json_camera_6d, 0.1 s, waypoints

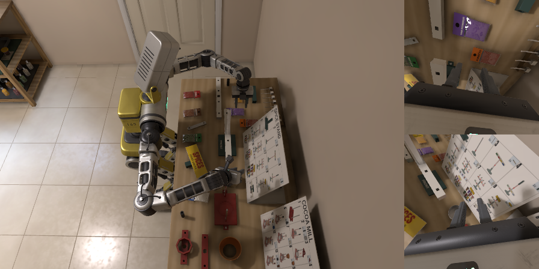R 167 165 1298, 56 -10 82, 82 15 -55, 26. L 218 -163 1596, 3 68 73, 100 0 -4, 44. Base. Camera 1402, -4 -54 -84
{"right": {"position": [0.167, 0.165, 1.298], "rotation": [0.074, -0.983, -0.167, 0.823, 0.155, -0.546], "gripper": 0.026}, "left": {"position": [0.218, -0.163, 1.596], "rotation": [0.025, -0.735, 0.678, 0.999, -0.005, -0.042], "gripper": 0.044}, "base": [0.000, 0.000, 0.000]}

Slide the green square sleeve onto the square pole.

{"right": {"position": [0.167, 0.165, 1.298], "rotation": [0.074, -0.983, -0.167, 0.823, 0.155, -0.546], "gripper": 0.026}, "left": {"position": [0.270, -0.196, 1.669], "rotation": [0.022, -0.903, 0.430, 0.999, 0.000, -0.052], "gripper": 0.044}, "base": [0.000, 0.000, 0.000]}
